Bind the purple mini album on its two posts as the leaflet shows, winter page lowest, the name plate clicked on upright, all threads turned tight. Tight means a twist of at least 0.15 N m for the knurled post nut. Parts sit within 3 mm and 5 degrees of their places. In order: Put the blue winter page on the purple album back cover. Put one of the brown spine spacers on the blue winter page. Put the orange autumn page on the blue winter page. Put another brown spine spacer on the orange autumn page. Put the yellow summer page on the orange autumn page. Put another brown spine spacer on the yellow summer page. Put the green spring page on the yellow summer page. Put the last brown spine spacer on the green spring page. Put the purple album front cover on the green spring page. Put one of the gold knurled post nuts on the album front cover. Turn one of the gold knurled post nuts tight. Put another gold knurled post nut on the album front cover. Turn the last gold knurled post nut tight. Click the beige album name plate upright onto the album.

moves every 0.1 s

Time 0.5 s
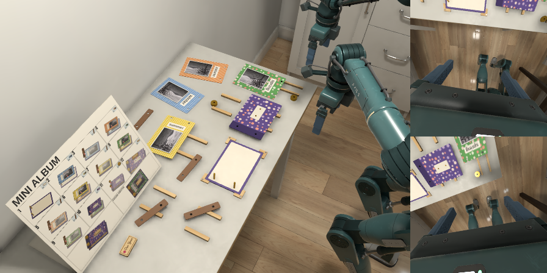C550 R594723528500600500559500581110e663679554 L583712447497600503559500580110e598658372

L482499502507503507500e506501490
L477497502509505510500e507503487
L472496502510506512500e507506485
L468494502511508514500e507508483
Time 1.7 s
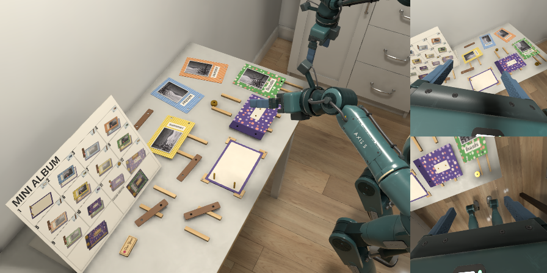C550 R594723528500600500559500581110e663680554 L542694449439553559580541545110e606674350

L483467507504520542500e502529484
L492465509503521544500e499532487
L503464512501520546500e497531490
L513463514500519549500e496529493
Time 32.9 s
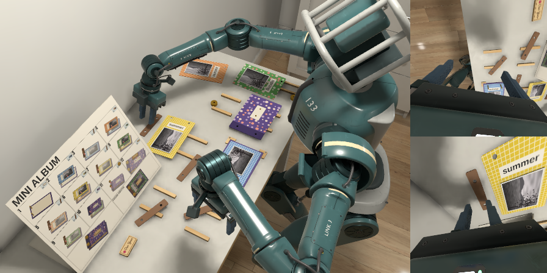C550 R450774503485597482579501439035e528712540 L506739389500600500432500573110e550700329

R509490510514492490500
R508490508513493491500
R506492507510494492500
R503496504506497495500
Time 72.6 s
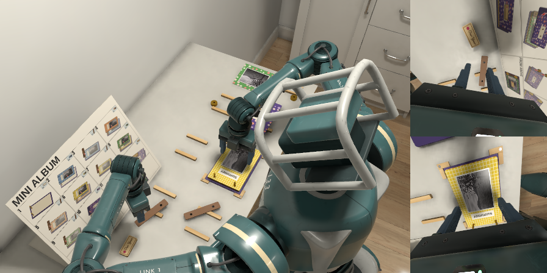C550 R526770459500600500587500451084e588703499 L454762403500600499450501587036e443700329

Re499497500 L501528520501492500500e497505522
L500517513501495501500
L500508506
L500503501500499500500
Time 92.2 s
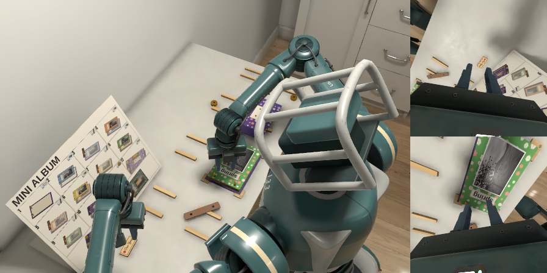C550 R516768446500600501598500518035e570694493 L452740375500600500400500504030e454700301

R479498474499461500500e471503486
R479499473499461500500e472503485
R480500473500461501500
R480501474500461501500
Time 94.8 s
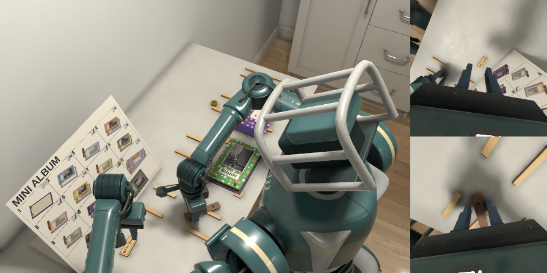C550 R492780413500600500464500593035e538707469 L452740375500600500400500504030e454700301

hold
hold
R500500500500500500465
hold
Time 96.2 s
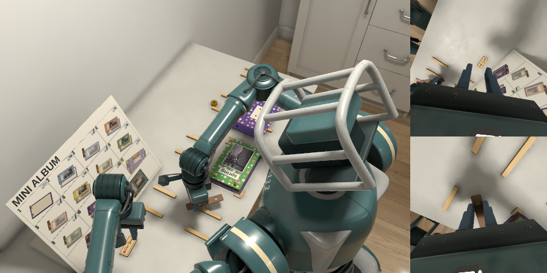C550 R494772418500600500473500596021e542701473 L452740375500600500400500504030e454700301

R519493533499520500500
R520496536500521500500
R521498537500521499500
R521499537500522499500
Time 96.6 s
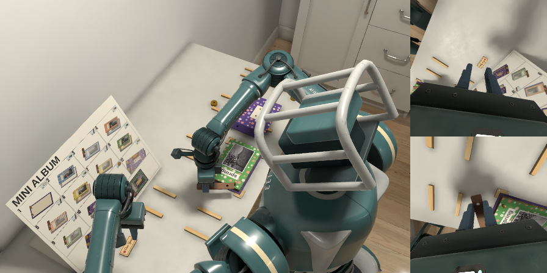C550 R503770432500600500503500600021e554698484 L452740375500600500400500504030e454700301

R521500537500522500500
R520502536500522500500
R519503535500521499500
R518503532500519499500
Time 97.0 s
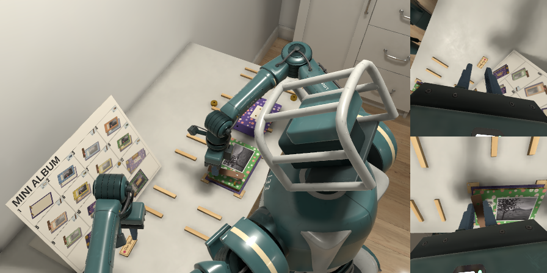C550 R511770448500600499535501594021e569698493 L452740375500600500400500504030e454700301

R514503524501514500500
R509502515501509500500
R504501508
Re501497500
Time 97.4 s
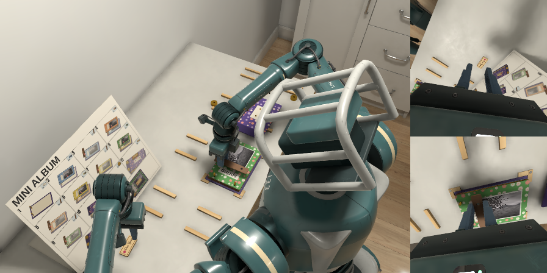C550 R515771455500600500548500588021e576699496 L452740375500600500400500504030e454700301

hold
R500500499500500500500
hold
hold
hold
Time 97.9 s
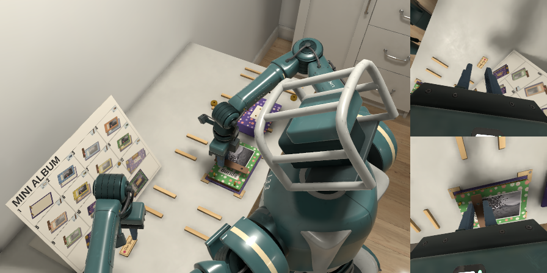C550 R515771455500600500548500588021e576698496 L452740375500600500400500504030e454700301

R497501495
R494502490
R490503484500501500500
R489504480501501501500
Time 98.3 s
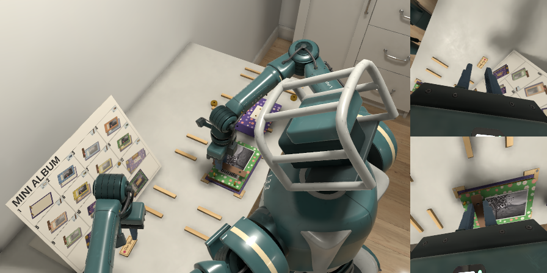C550 R513772451500600500549500587021e571699494 L452740375500600500400500504030e454700301

R490505482
R492505485
R495507492
R498508497
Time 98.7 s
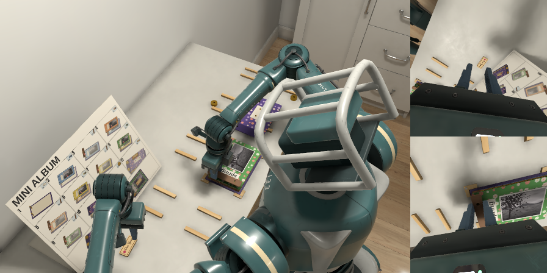C550 R510774445499600501549500587021e565700491 L452740375500600500400500504030e454700301

R500509500
R500508500
R500505500
R500502500
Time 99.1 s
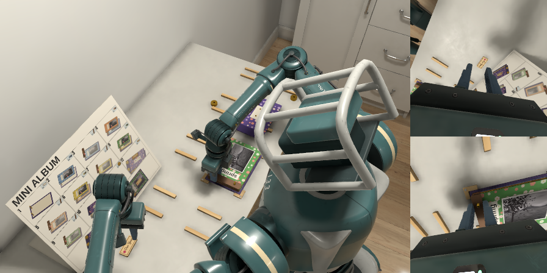C550 R510777445499600501549500587021e565702491 L452740375500600500400500504030e454700301

hold
hold
R500501500500501500510
R500501500500501500509
R500501500500500500500
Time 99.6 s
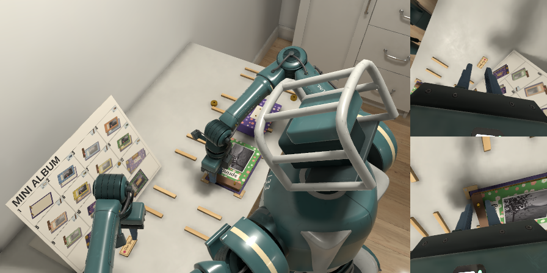C550 R509777445499600501550500587030e565702491 L452740375500600500400500504030e454700301

hold
R500500500
R500499501
R501493502500501500500
R503485505500503500500
R508481514500509500490
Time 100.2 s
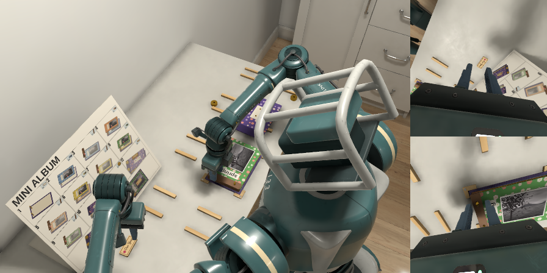C550 R510774446499600501551500586030e566700492 L452740375500600500400500504030e454700301

R515481527500518500500e529486511
R521485538500526500500e540488514
R525489545500531500500e545492513
R528493549499534499500
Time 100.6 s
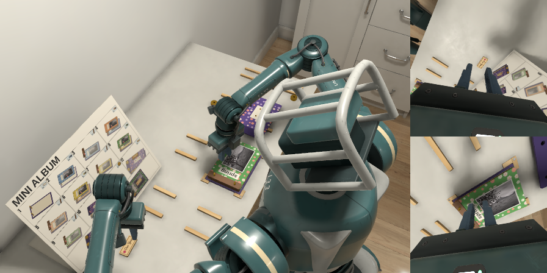C550 R517768458499600501573500568020e581696497 L452740375500600500400500504030e454700301

R529496550499535499500
R529498551500535500500
R528500550501534500500
R528502550500534499500
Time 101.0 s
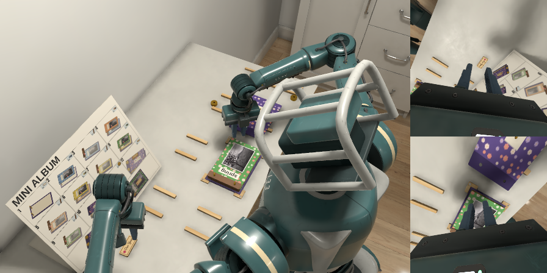C550 R530767482499600500599501517020e601697500 L452740375500600500400500504030e454700301

R529504551500534499500e536503498
R529506550500534500500e531504497
R527507547500532500500e528503496
R523507540500527500500
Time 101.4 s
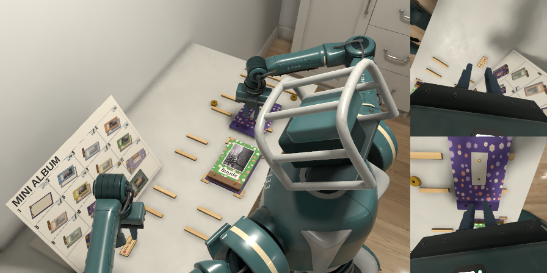C550 R542769503500600500595500468020e615699499 L452740375500600500400500504030e454700301

R516505529501520500500
R509502517501511500500
R504501507
R501500501500501499500
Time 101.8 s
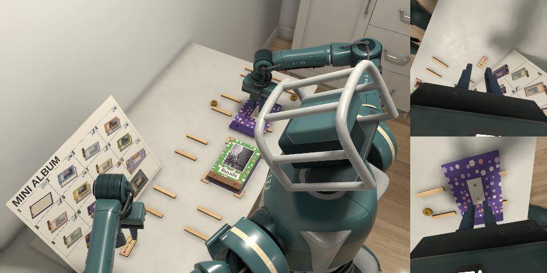C550 R547770511499600500587501450020e619700498 L452740375500600500400500504030e454700301

hold
hold
hold
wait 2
R500507501
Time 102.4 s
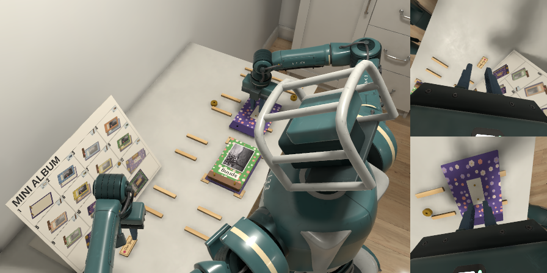C550 R547770511500600500587500450020e619700498 L452740375500600500400500504030e454700301

R500514501500500501500
R500519501
R500518500
R500515500
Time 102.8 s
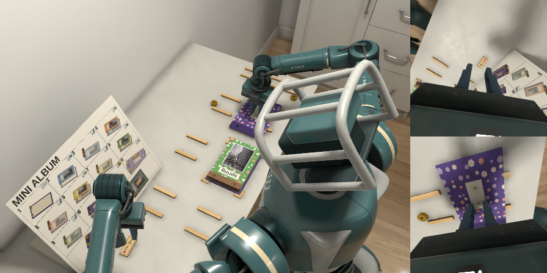C550 R547777511499600500587500450020e618702499 L452740375500600500400500504030e454700301

R500509500
R500505500
hold
R500501500500500500480
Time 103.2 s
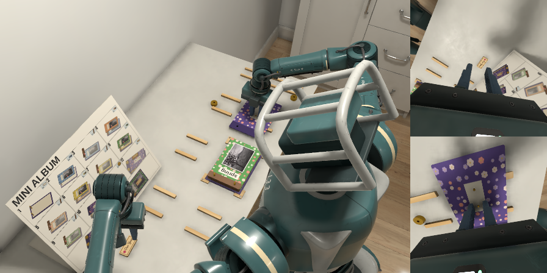C550 R547779511499600500587501450020e617703499 L452740375500600500400500504030e454700301

hold
hold
hold
hold
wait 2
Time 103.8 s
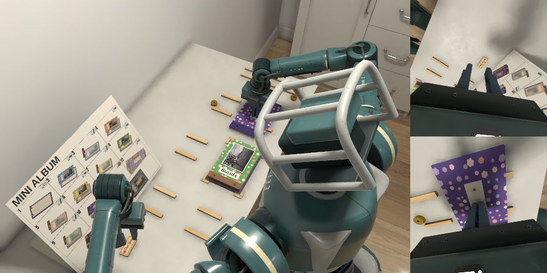C550 R546779511499600500587500450004e617703499 L452740375500600500400500504030e454700301

R500495500
R499488498
R495480490
R492478480
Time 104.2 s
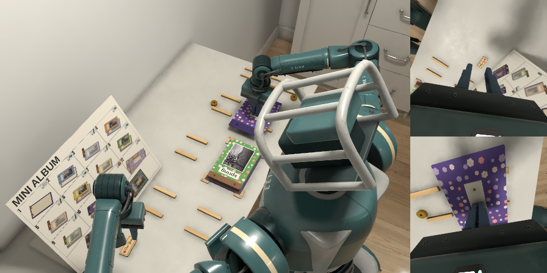C550 R545773509499600500587501450003e618702499 L452740375500600500400500504030e454700301

R488482468
R484489459e487491502
R482493455e481492503
R482495453e479494503
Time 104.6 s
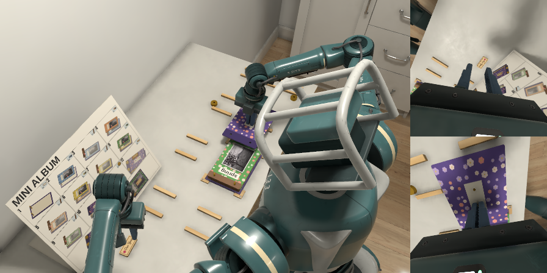C550 R540769494500600501587501450003e613698499 L452740375500600500400500504030e454700301

R483498453499499500500e474495502
R483500453
R483502455
R484503458
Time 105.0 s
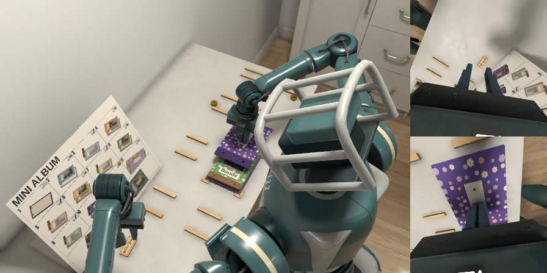C550 R532769472500600500587500451003e601697500 L452740375500600500400500504030e454700301

R488503467
R492502478
R496501489
hold
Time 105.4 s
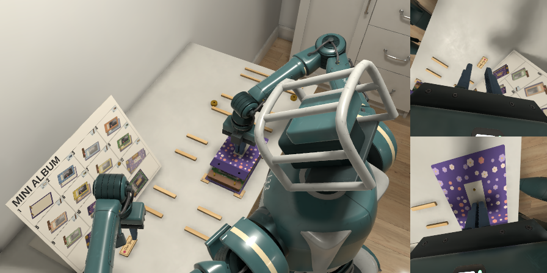C550 R529770464500600500587500451003e593697499 L452740375500600500400500504030e454700301

hold
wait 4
R497501496500499500500
R494502491
R491504487
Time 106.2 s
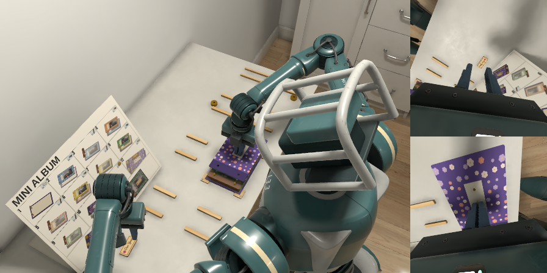C550 R528770462500600500587500451003e590697499 L452740375500600500400500504030e454700301

R491506486
R494507490e486500497
R498507495
R500507499
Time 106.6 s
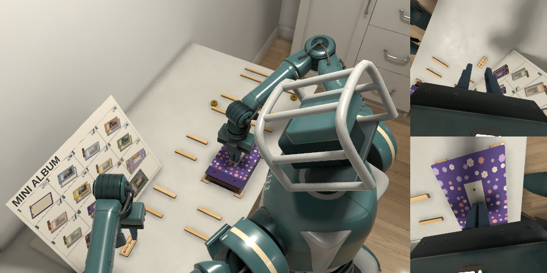C550 R525773458500600500587500451003e585697498 L452740375500600500400500504030e454700301

R500508500500499500500
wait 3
R500500500500500500510
hold
hold
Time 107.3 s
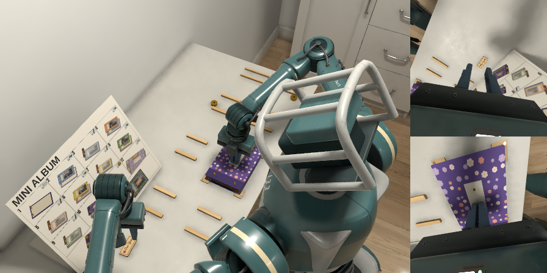C550 R525775458500600500588500452003e585699498 L452740375500600500400500504030e454700301

hold
hold
hold
hold
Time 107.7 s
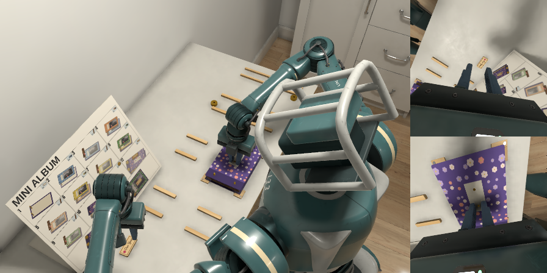C550 R525775458500600500588500452013e585699498 L452740375500600500400500504030e454700301

R500498500
R501496501500500500528
R505490506
R510485513500499500500
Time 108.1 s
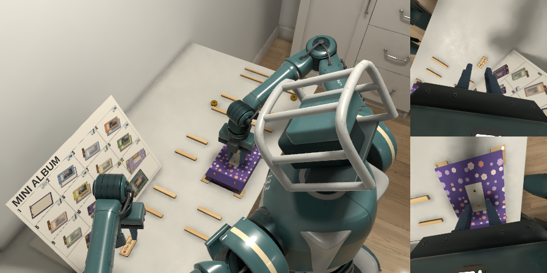C550 R526772460500600500588500452036e586698499 L452740375500600500400500504030e454700301

R519484525500496500500
R527487535500495500500
R532490542500494500500
R533492543500494499500
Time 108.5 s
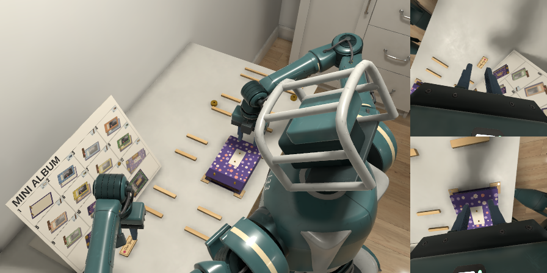C550 R538767475499600500591501459041e604697500 L452740375500600500400500504030e454700301

R533493543500494499500e547501494
R533494543501494500500e544501491
R533496543501493500500
R533498544500493499500
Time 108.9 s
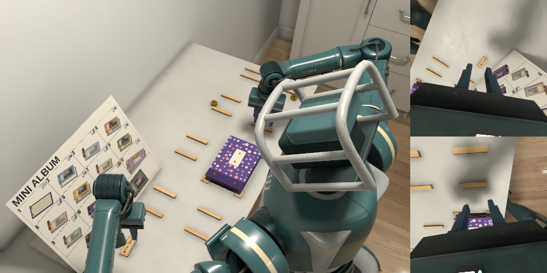C550 R550765491499600500594501467041e624698497 L452740375500600500400500504030e454700301

R533500544500494499500
R533501543501494500500
R534503543501494500500
R534504544501493499500
